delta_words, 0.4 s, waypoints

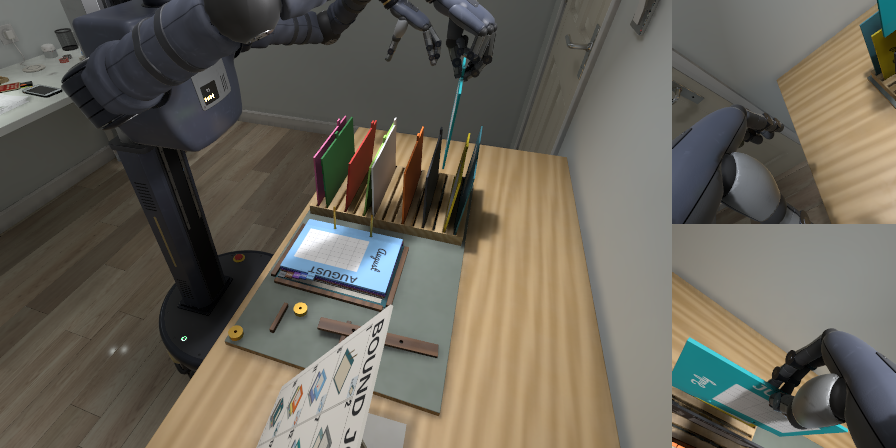R 227 249 708, 0 100 0, 94 0 -34, 0, tips 16 41 124, 25 53 125, 8 54 125, -9 40 59, -19 35 59. L 190 329 1038, 0 100 0, -96 0 29, 96, tips 15 12 123, 21 -106 124, 4 -106 125, -12 -107 122, -28 -104 102. Base. Camera 578, -1 65 76, 100 2 0

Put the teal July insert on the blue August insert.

R left 35 up 22 near 35 tipaway 4 cw 10 tipleft 7t505534481i495483492m497484491r500500499l501500500 L right 0
